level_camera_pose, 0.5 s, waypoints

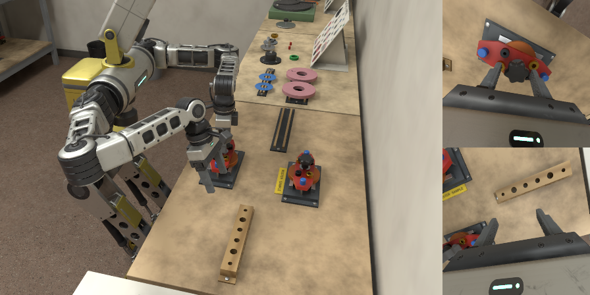R -6 687 871, 31 94 -12, -36 0 -93, 80. L 13 738 1122, 0 100 0, 4 0 100, 60. Base. Camera 1639, 1 56 83, 100 -1 0
R498672468531594488464500407080 L503684530500600500504500600060 B500500500

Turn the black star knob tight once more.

L503684530500600500413500549060
